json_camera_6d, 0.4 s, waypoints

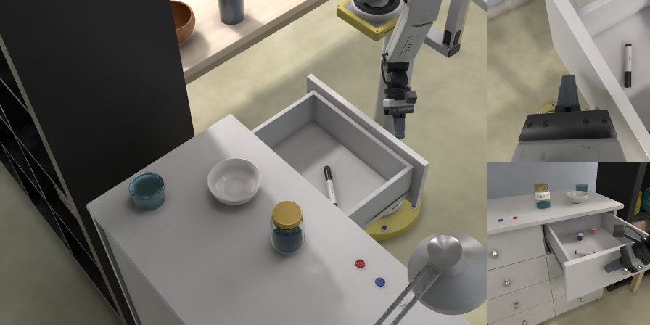R 411 -75 1805, 7 99 9, -97 9 -24, 0. Camera 1496, -6 -63 -78
{"arm": {"position": [0.411, -0.075, 1.805], "rotation": [0.244, 0.073, -0.967, -0.967, 0.092, -0.237], "gripper": 0.000}}

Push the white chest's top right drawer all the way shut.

{"arm": {"position": [0.410, -0.075, 1.804], "rotation": [0.241, 0.071, -0.968, -0.968, 0.087, -0.235], "gripper": 0.000}}
